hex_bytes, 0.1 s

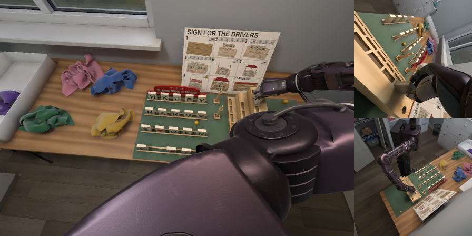R 353 491 343, 12 93 34, -99 9 11, 11, tips 12 29 105, 18 53 104, 3 53 102, -8 34 55, -18 33 50. Base. Head -32 64. Camera 656, 0 90 44, 100 0 0

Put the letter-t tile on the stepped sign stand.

7DA84E7B17C77DA7BCC16800800800800800800800800800800800800800800800800800800800800
